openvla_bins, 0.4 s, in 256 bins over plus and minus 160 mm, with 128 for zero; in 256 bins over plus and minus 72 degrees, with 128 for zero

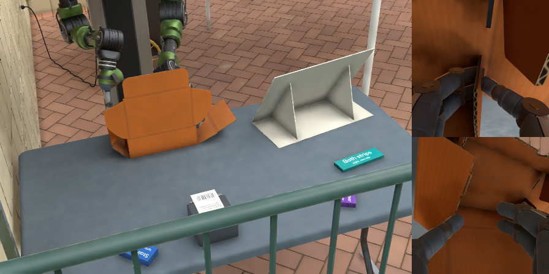R -279 -110 1913, 42 79 44, 68 -60 43, 40, tips 0 -29 146, 12 28 146, -12 28 147. L -51 -26 1990, 7 94 33, 96 -15 22, 0, tips 0 6 143, 12 -8 146, -12 -6 145. Base. Camera 1876, -5 -82 -57

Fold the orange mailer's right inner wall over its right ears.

164 151 128 132 151 144 80 128 128 128 128 128 128 128 128 128 128 128 128 128 128 128 0 128 128 128 128 128 128 128 128 128 128 128 128
